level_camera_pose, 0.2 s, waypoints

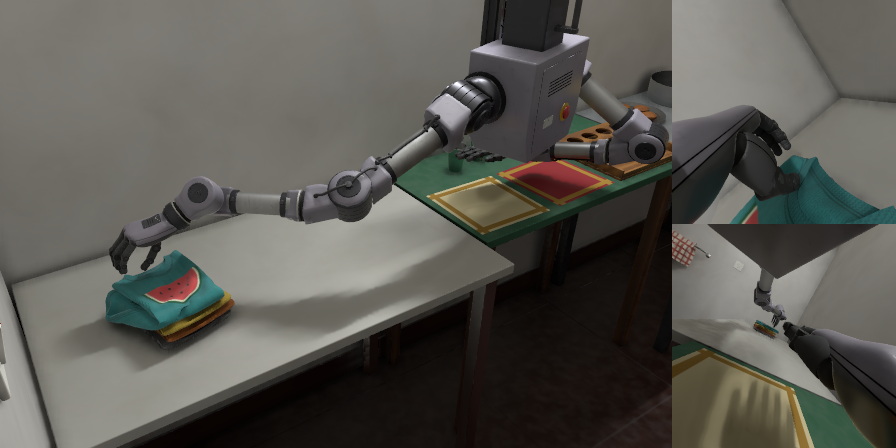R 412 840 1621, -47 80 -38, -76 -58 -29, 29, tips 55 104 74, 30 143 97, 5 154 102, -20 144 98, -44 122 85. L -461 785 1132, -35 93 -13, 86 37 34, 34, tips 15 -23 124, 23 -71 125, 5 -72 125, -13 -72 122, -33 -73 109. Base. Camera 1703, -1 52 85, 100 2 0
R603710655453580462424442471029t500500500i500500500m500500500r500500500l500500500 L385696533465593487586537534034t500500500i500500500m500500500r500500500l500500500 B500500500

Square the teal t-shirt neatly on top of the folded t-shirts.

R603710655453580462424441471029r500499500 L385698533465593487586537534034t500501500i500499500m500501500
